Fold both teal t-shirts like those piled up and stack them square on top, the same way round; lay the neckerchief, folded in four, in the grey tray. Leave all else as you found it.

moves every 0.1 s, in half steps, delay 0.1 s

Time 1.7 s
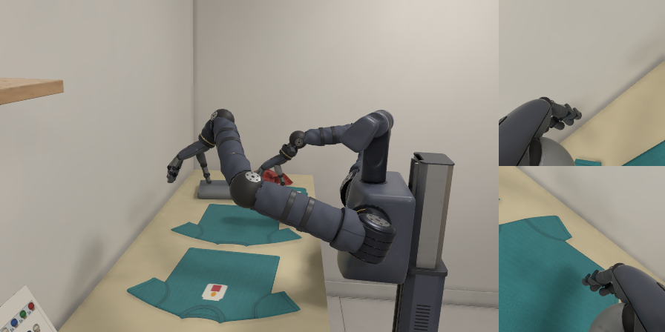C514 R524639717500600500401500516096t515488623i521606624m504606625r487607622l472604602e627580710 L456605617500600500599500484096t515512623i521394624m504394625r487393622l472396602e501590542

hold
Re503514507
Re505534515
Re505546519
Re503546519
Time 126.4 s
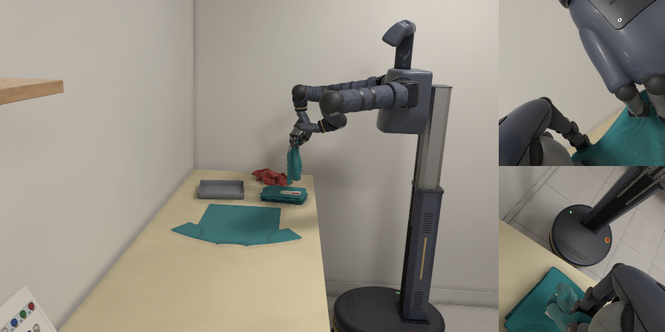C514 R559607817451587509586550485002t516534625i521551626m503552625r487548621l473549609e599560879 L554607784451587508585550486005t510469624i521450625m510447628r488453622l472451609e577551703

B500500474
R500498498 B500500481
B500500489
R501498496 L501498496
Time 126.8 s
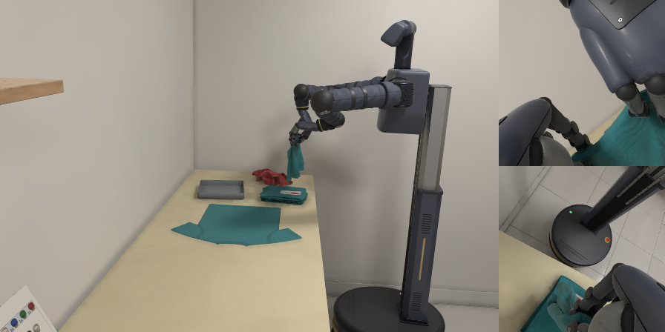C514 R562607827452587513584550478002t516534625i521551626m503552625r487548621l473549609e607560886 L554607794451587513584550479005t510469624i521450625m510447628r488453622l472451609e571552711

R501500496
hold
R500500500 L500500500
hold
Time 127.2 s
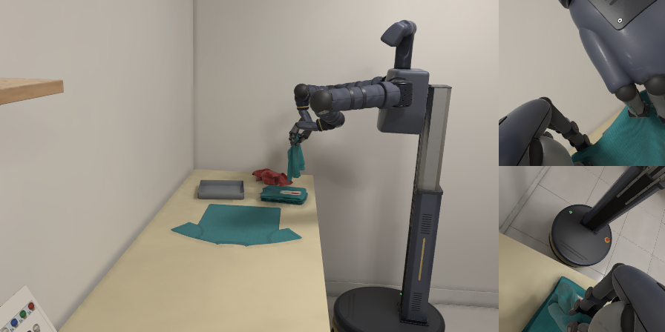C514 R563607827452587513584550478002t516534625i521551626m503553625r487548621l473549609e607560886 L554607795452587513584550478005t510469624i521450625m510447628r488453622l472451609e571551712

hold
hold
hold
hold
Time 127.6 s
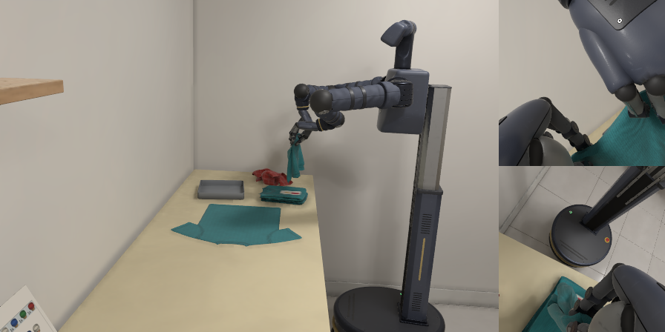C514 R563607827452587513584550478002t516534625i521551626m503553625r487548621l473549609e607560886 L554607795452587513584550478005t510469624i521450625m510447628r488453622l472451609e571551712

hold
hold
R490500500 L490500500
R478500500500498502500 L480500500500498500500
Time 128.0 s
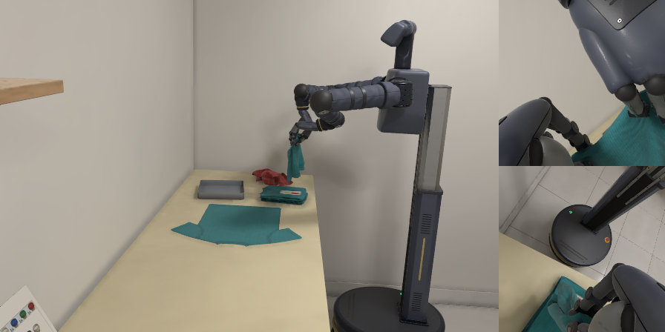C514 R562607827452587513584550478002t516534625i521551626m503553625r487548621l473549609e607560886 L554607795452587513584550478005t510469624i521450625m510447628r488453622l472451609e571551712

R469500501 L474500499
R467500502500498500500 L472500499500498500500
R465500502500496500500 L468500498
R463500502 L465500500500498500500e500490500
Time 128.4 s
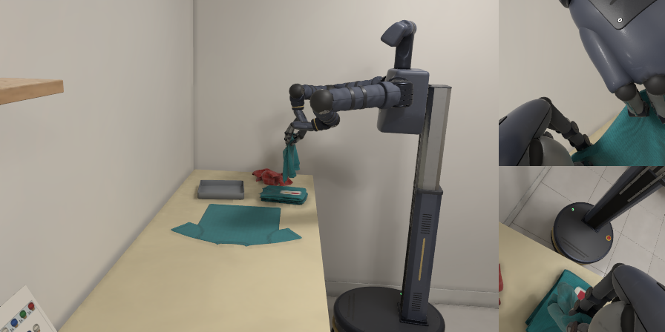C514 R556607827452587512584550479002t516534625i521551626m503553625r487548621l473549609e606560883 L548607795452587512584550480005t510469624i521450625m510447628r488453622l472451609e571551711

R461500501500498500500 L463500502500496500500
R459500501500498500500 L461500501
R455500502500496502500 L459502501500498500500
R455502502 L457502501
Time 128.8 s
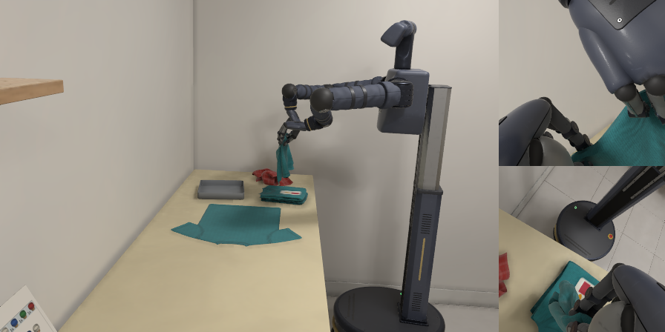C514 R547607827452587511585550481002t516534625i521551626m503553625r487548621l473549609e603558879 L540607795451587511585550481005t510469624i521450625m510447628r488453622l472451609e571550710

R453502502500498500500 L457502501500498500500e499494506
R453502502500498500500 L455502500500496502500e499496508
R451502504 L453502502e498500510
R448504505500498502500 L453506504500498500500e497496508
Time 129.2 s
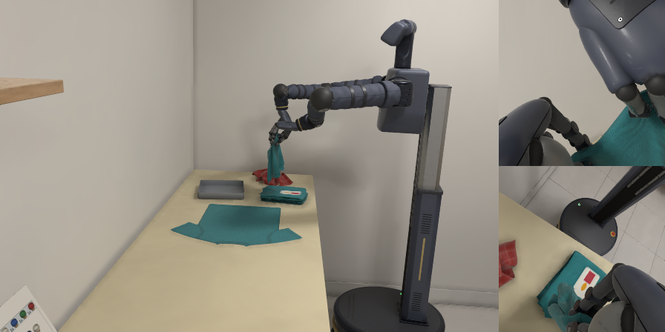C514 R536608828451587510585550483002t516534625i521551626m503553625r487548621l473549609e599556872 L530608795451586510585550483005t510469624i521450625m510447628r488453622l472451609e571549711

R444506504 L447508503
R438508503500498500500 L440506504
R440512504 L442510504
R447514503e485478410 L449514503500498500500e499506516
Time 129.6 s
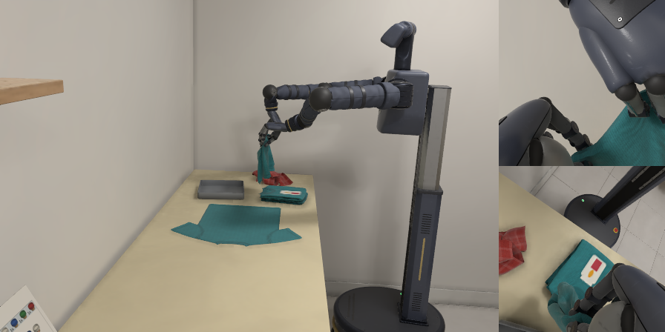C514 R524610829452587509586549484002t516535625i521551626m503553625r487548621l473549609e595555860 L517610797451587509585550484005t510469624i521450625m510447628r488453622l472451609e570549713

R461512503502498502500e492480419 L465512502e497504516
R477510504 L481512503
R487512506e501498415 L487514502
R495518505e504502432 L491518503
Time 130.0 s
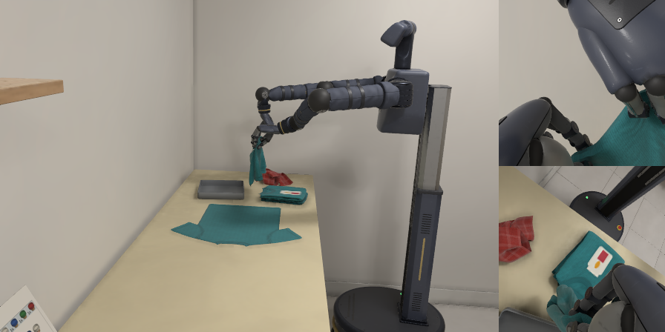C514 R516613830451586509585550485002t516535625i521551626m503552625r487548621l473549609e593552842 L510613797451587509585550485005t510469624i521450625m510447628r488453622l472451609e570551716

R506538501e500518488 L498534500
R504544501e500526512 L506544499
R504542501e502522513 L508542499
R508536499e500518535 L514534498
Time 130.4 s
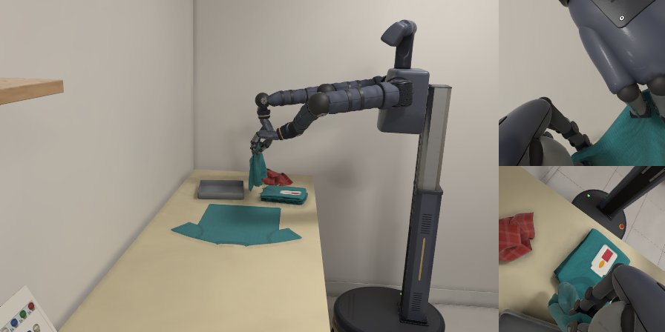C514 R516620830451587509585550485002t516535625i521551626m503552625r487548621l473549609e594555835 L510620797451587509585550485005t510469624i521450625m510447628r488453622l472451609e570555718

R519530497e502518569 L521528496502500502500
R527524495500500502500e505520586 L527524495
R531518495 L532522493500500502500
R536516494500502502500 L536516494500500502500
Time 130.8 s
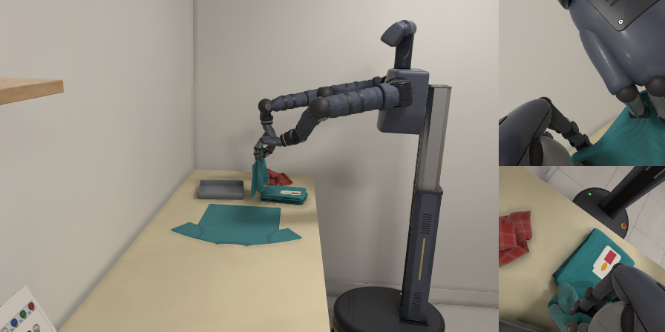C514 R520627829450586509585551486002t516535625i521551626m503552625r487548621l473549609e594559847 L515627796450586509585551485005t510468624i521450625m510447628r488453622l472451609e571559717

R538512492499502504500 L538514492500500502500
R536508492 L536510490499500504500
R536506492 L534506492e503506494
R527504495500500502500 L527504495e501500496
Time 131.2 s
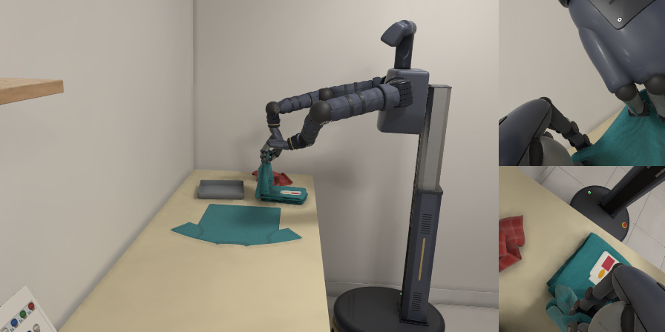C514 R528629827448585510584553485002t516535625i521551626m503552625r487548621l473549609e597561860 L523629794448585509584553485005t510468624i521450625m510447628r488453622l472451609e572563715

R513502498 Le500500498
L502500498500500500500
hold
hold
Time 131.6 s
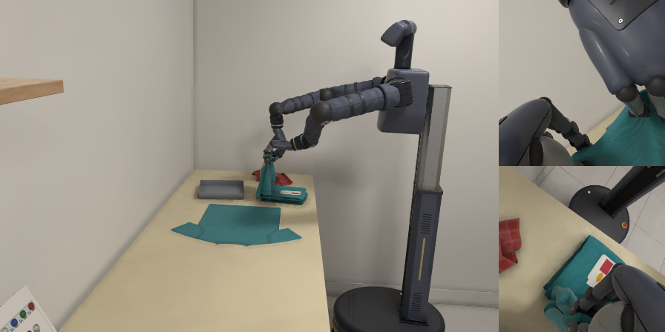C514 R531630827447584510583554485002t516535625i521551626m503552625r487548621l473549609e598562864 L525630794448585509584553485005t510468624i521450625m510447628r488453622l472451609e572563715

hold
R502498500
hold
hold
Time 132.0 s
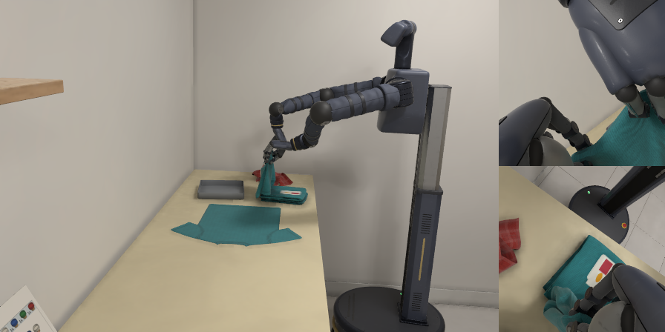C514 R531630826447585510583553485002t516535625i521551626m503552625r487548621l473549609e598562864 L525630794448585509584553485005t510468624i521450625m510447628r488453622l472451609e572563715

hold
hold
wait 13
R510504500 L511504498
R519510497 L521510498502500502500
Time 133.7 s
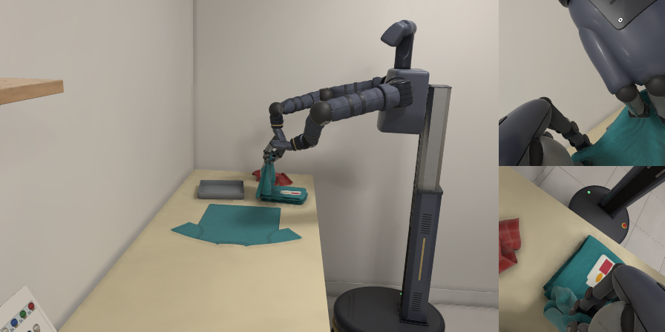C514 R531630827447585510583553485002t516535625i521551626m503552625r487548621l473549609e598562864 L525630794448585509584553485005t510468624i521450625m510447628r488453622l472451609e572563715

R525514496 L527514497
R529516495500500502500 L529516495500500502500e502510500
R533518496 L532518493500500502500e504514501
R534520494500500502500 L534520494e504514501
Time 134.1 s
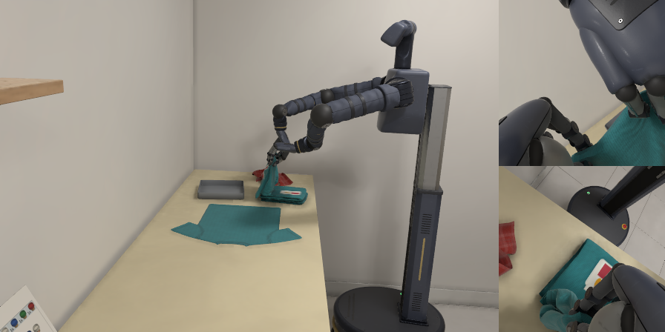C514 R536632826447584510583554485002t516535625i521551626m503552625r487548621l473549609e600564868 L530632793447584509583554486005t510468624i521450625m510447628r488453622l472451609e573565715

R536522494 L536524492500500502500
R536526492502500502500 L536526492499500504500
R536526494 L536526494
R536526494500500502500 L538528494502502502500
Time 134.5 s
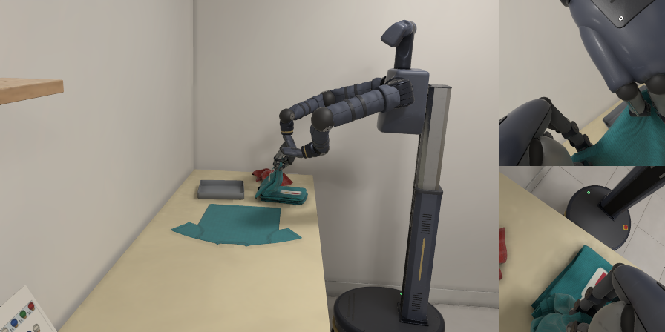C514 R543637824446583510582555485002t516535625i521551626m503552625r487548621l473549609e602567873 L537637791445583509582555486005t510468624i521450625m510447628r488453622l472451609e574570715

R535528496500500502500 L536528494
R534530494499500504500 L534530494500500502500e507522507
R532530493 L531530495499500504500e506522511
R529528497500500502500 L527528495e508524510
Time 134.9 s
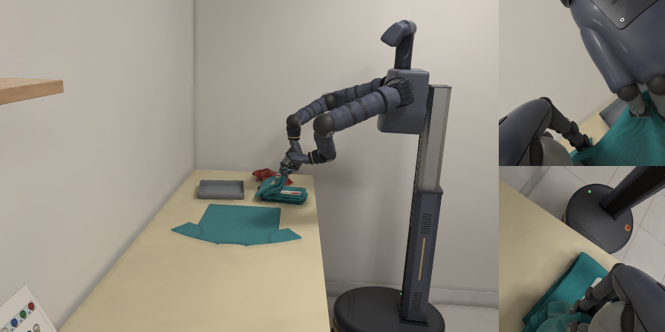C514 R551644823444582510581557486002t516535625i521551626m503552625r487548621l473549609e605570876 L545644790444582510581557486005t510468624i521450625m510447628r488453622l472451609e576575715

R525526496 L525528494500500502500e511524506
R523526496502500502500 L523526496e509522506
R519522497 L521524498502500502500e509520508
R517518497 L517518497
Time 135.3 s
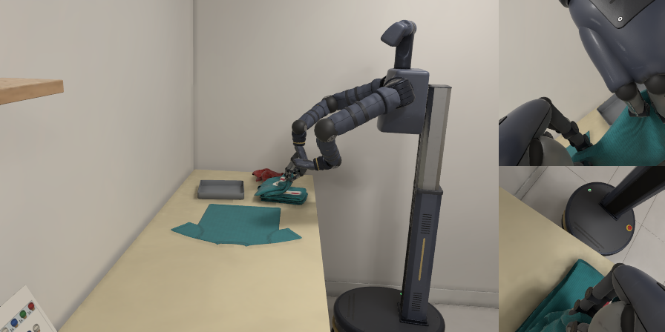C514 R556650822443581510580558486002t517535625i521551626m503552625r487548621l473549609e607573877 L551650789443581510580558486005t510468624i521450625m510447628r488453622l472451609e578580717

R510510500 L511510498
R504504501
hold
hold
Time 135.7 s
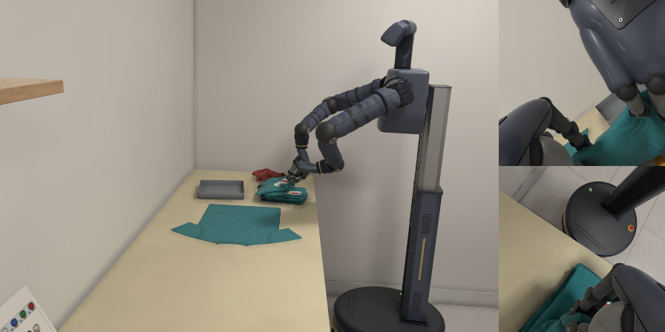C514 R559652821442581511580559486002t517535625i521551626m503552625r487548621l473549609e607575877 L553652789442581510580559486005t510468624i521450625m510447628r488453622l472451609e579583718

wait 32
R504504499500502502500 L504504499500502500500
R511506498 L506506499e508512491
R514508498500502502500 L509508497500502502500e513520486
R514510498500504502500 L511510498500504502500e514518488
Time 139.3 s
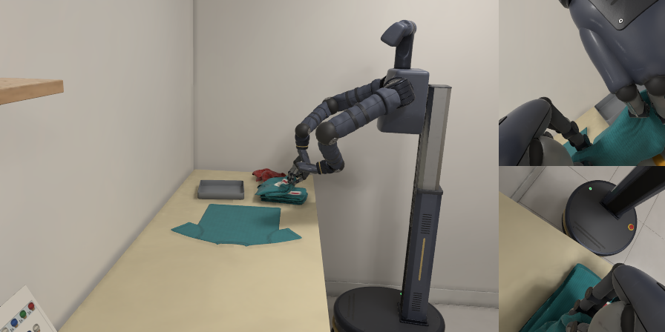C514 R560653821442581511579559485002t517535625i521551626m503552625r487548621l473549609e608575878 L553653789442581511580559486005t510468624i521450625m510447628r488453622l472451609e580584717

R515512497500504502500 L513512498500504502500
R515514497500504502500 L513514498501504504500
R517516497502504502500 L513516498501504504500
R516516499 L513516498500504502500
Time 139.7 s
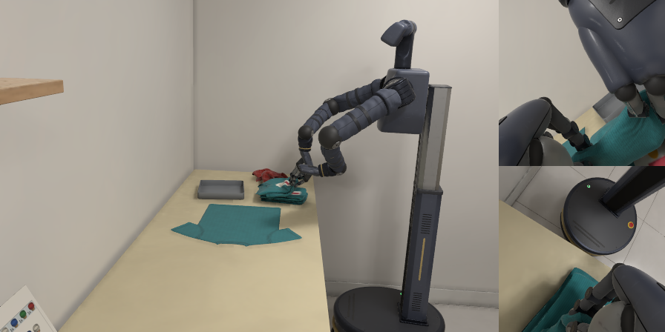C514 R563655821441580512578560483002t517535625i521551626m503552625r487548621l473549609e609577878 L556655788441580512578560484005t510468624i521450626m510447628r488453622l472451609e582587715

R517516497500502502500 L513514498500504502500
R515516497499504504500 L515516497502502502500e513518494
R515516497 L513516498501502504500e518524491
R514516498502502502500 L511516498e517522493
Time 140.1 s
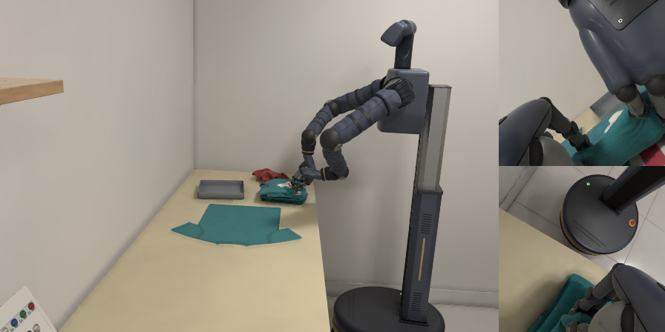C514 R566659820440579514576562482002t517534625i521551626m503552625r487548621l473549609e610579878 L559659788440579514577562482005t510468624i521450626m510447628r488453622l472451609e584590715

R512514500502502502500 L511516498502502502500
R511514498 L509514497502502502500
R508512499500500502500 L508512499
R506510499499500504500 L506510499500502502500
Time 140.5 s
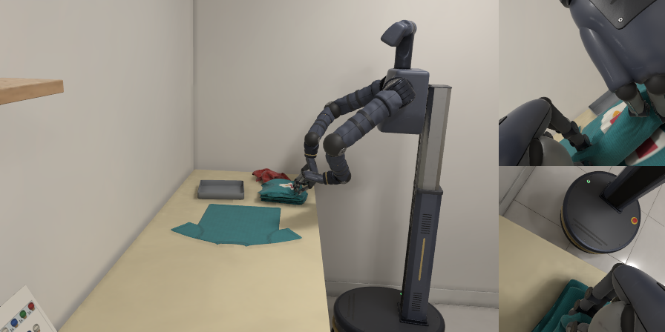C514 R569662820439578516575563481002t517534625i521551626m503552625r487548621l473549609e611581878 L561662787438577515575564482005t510468624i521450626m510447628r488453622l472451609e587594714

R504506501 L504508499
R502502500
hold
hold
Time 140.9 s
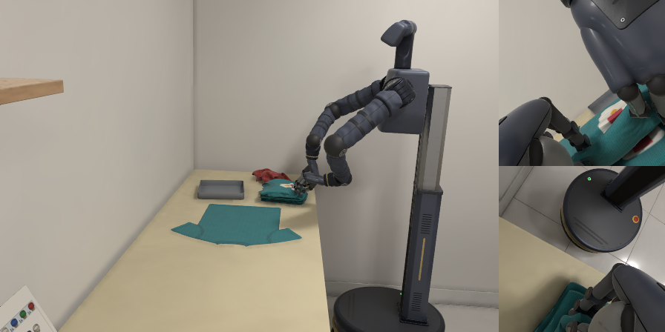C514 R569664820438577515574564481002t517534625i521551626m503552625r487548621l473549609e612582878 L561663787438577516574564481005t510468624i521450626m510447628r488453622l472451609e588595715

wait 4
R502500500500502500500 L500502502
R502500502 L502502502
R503500505500502500500 L501502504500502500500
R505500505500502500500 L501502504500504500500
R505502505500504500500 L501502506
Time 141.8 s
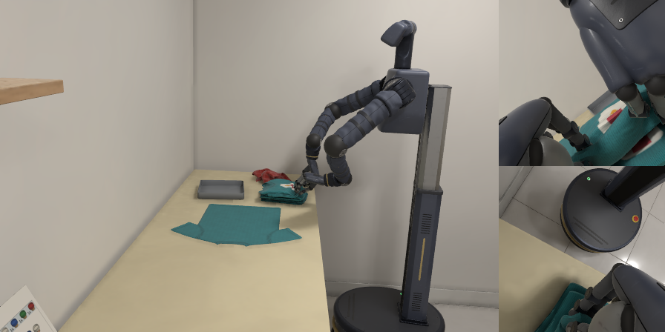C514 R570664820438577516574564481002t516534625i521551626m503552625r487548621l473549609e612582879 L561664788438576516574564481005t510468624i521450626m510447628r488453622l472451609e588595715

R505502505 L503502507500502500500
R503500505500502500500 L501502504500502500500
R503500505500502500500 L501500504500504500500
L500500502
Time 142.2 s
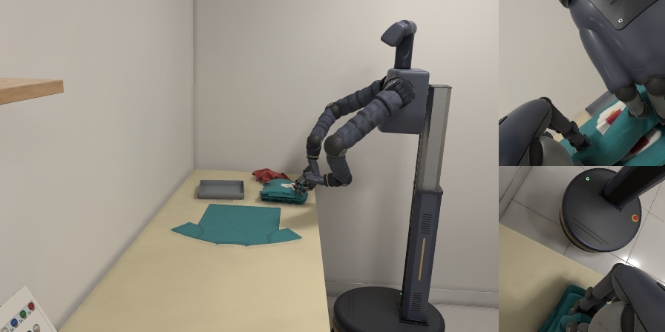C514 R571664821438577517574564479002t516534625i521551626m503552625r487548621l473549609e613582880 L562664789438576517574565480005t510468624i521450626m510447628r488453622l472451609e588595715

hold
hold
Rt502532486 Lm495513493
R502498500t501524490i499488494m501497498r500502500l499505501 L500500500t507476491i499511495m495510494r499496500l499496501
Rt499506497i500505500m501508500r500510501l499510501 L502498498t506492497i500496499m496497496r500491500l499490501
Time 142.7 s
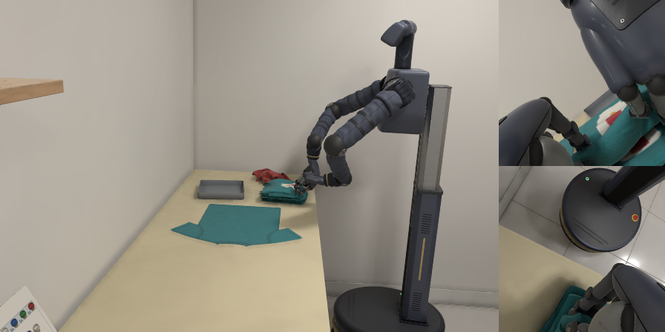C514 R571664821438576518574564479002t516534625i521551626m503552625r487548621l473549609e613582880 L562664789438576518573565479005t510468624i521450626m508446629r488453622l472451609e588595715

R502498500t498492500i499515500m501511500r500522502l499521501 Lt505505500i500486500m500489498r499480501l500479501
R502496498t498489500i499517500m500512500r500518501l500518500 Lt505508501i500484499m500487498r500484500l501483500
Rt499487500i499515499m500512500r501511499l501510499 L502498500t503509501i500486499m500488498r501492499l501491499
R500498500t500494500i500506500m500506501r500503499l501504499 L502496500t502507501i500492499m500494499r501494499l501496499
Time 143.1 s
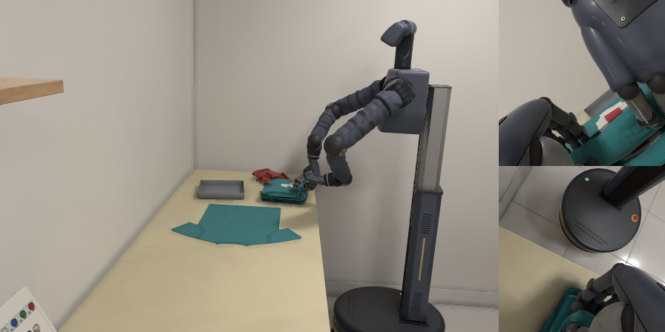C514 R572663821438577518574564479019t515530625i521564626m504563625r487566623l471568610e613582880 L562663789438576518573565479020t514472624i521436626m504436626r487436622l472433610e588595715

R502498500t500499500i500501500 L504496501t500502500i500499500m500499500r500496500
R511498498 L510498500t499499500
R519498495 L519498497
R527496495 L525496494t500495500r500504500l500504500e517514485
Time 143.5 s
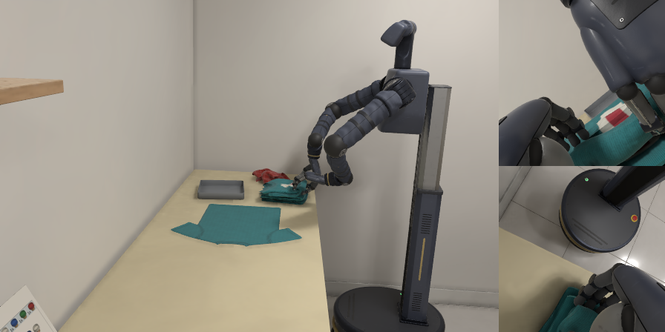C514 R572663821438576518573564479030t515524624i521570626m504569626r487569622l472571609e613582881 L563663789438576518573565479031t515477624i521430625m504431625r487431621l473429609e588595715

R529494495 L528494493t501492499i500501500m500501500e519516483
R527494495 L528494493t500494499r500504500l500504500
R525492494 L525490496500500500500m500502500r500503500l500502500
R521488498500500498500 L521488498498500498500l500502500
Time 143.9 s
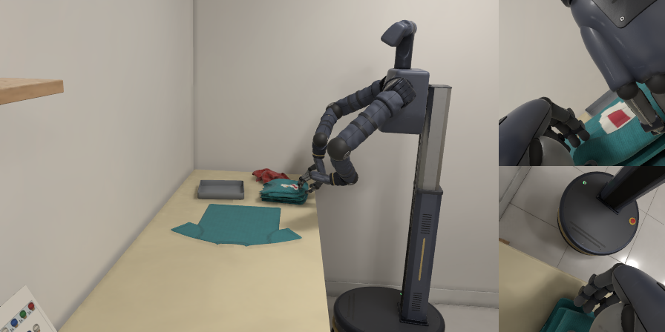C514 R578662820438576518573564479030t515524624i521569626m504569626r487569622l472571609e614582882 L569662788438576518573565479023t516470624i521431625m504432625r487435621l472433609e591597712

R516484499501500496500 L517484497499500496500t500501501
R513478498499500494500 L514478498499500494500t500506501m500498500r500494500l500495500
R513474496497500491500 L513474498497500491500
R509472497496500489500 L508472499498500489500
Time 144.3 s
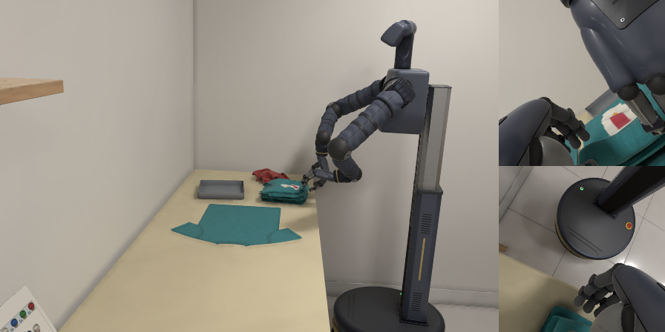C514 R582658819440578517575562479030t515524624i521569626m504569626r487569622l472571609e614581883 L573658787440578517575562478024t515471624i521432625m504433625r487435622l472433609e591597710

R504470499496500487500 L504472499496500489500e485480491
R502474500498500487500 L502474500496500489500e485480495
R500478500497500491500 L500478500498500489500
R500486500499500496500 L500486500
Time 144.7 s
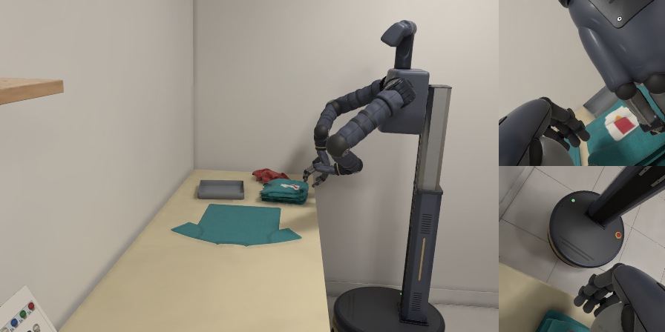C514 R584652819447584515580555477030t515525624i521569626m504569626r487569622l472571609e614579884 L575653787447583515580555477029t515475624i521432625m504431625r487430622l472429609e588593708

hold
hold
hold
hold
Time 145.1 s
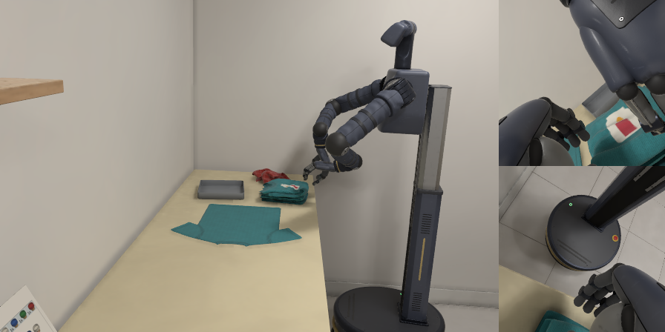C514 R584651819449585515581553477030t515524624i521569626m504569626r487569622l472571609e613578885 L575651787449585515581553477029t515475624i521432625m504431625r487430622l472429609e588592707

B500500504
B500500512
B500500522
B500500531
B500500539
